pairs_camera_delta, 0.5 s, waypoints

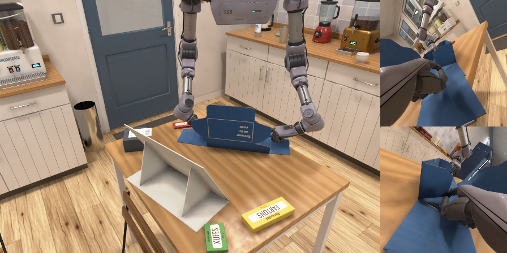R 110 70 1473, 28 86 43, 90 -7 -44, 0, tips 33 77 94, 26 110 121, 5 40 64, -11 37 59, -27 36 54. L 428 85 1396, -29 78 55, 93 37 -3, 0, tips 33 -78 94, 26 -110 121, 5 -41 64, -11 -38 59, -27 -36 55. Base. Camera 810, -4 -86 -51

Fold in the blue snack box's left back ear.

R: position x=-1 y=+6 z=+12 rotation rx=+0.8 ry=-2.4 rz=+2.4 thumb thumb_x=+0 thumb_y=+1 thumb_z=+0 index index_x=-2 index_y=-23 index_z=+6 middle middle_x=+0 middle_y=+0 middle_z=+0 ring ring_x=+0 ring_y=+0 ring_z=+1 little little_x=+0 little_y=+0 little_z=+0 | L: position x=+32 y=+53 z=-90 rotation rx=-1.2 ry=-7.8 rz=-10.8 thumb thumb_x=+0 thumb_y=+0 thumb_z=+1 index index_x=+0 index_y=+0 index_z=+0 middle middle_x=+0 middle_y=+0 middle_z=+0 ring ring_x=+0 ring_y=-1 ring_z=+0 little little_x=+0 little_y=+0 little_z=+0
